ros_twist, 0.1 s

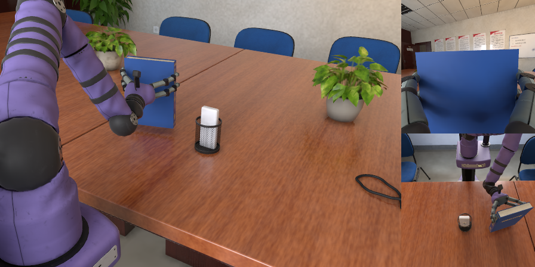R 681 191 952, 93 29 22, 29 -96 0, 126, tips 18 -87 138, 18 87 138, -18 88 136, -18 -89 136. Camera -256 -461 1322, 80 39 -45, 46 -89 5

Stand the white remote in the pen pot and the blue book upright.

twist: {linear: {x: 0.002, y: 0.001, z: -0.035}, angular: {x: 0.00, y: 0.00, z: 0.00}}
gripper: {position: 0.126}
thumb: {thumb_x: 0.000, thumb_y: 0.000, thumb_z: 0.000}
index: {index_x: 0.000, index_y: 0.000, index_z: 0.000}
middle: {middle_x: 0.000, middle_y: 0.000, middle_z: 0.000}
ring: {ring_x: 0.000, ring_y: 0.000, ring_z: 0.000}
